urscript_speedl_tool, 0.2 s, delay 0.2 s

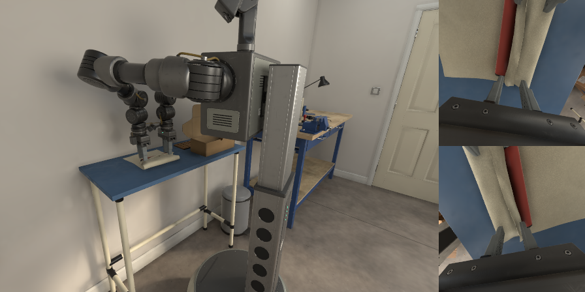R -267 381 1045, 0 100 0, -70 0 71, 34. L -366 380 948, 3 100 4, 70 1 -71, 34. Base. Camera 431, 1 31 95, 100 -3 0

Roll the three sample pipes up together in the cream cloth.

speedl(in_tool([-0.001, 0.056, 0.007, 0.00, 0.00, 0.00]), a=5) # right
rq_move(177) # right
speedl(in_tool([0.002, -0.052, 0.007, 0.00, 0.00, 0.00]), a=5) # left
rq_move(177) # left
set_base([0.000, 0.000, 0.00])
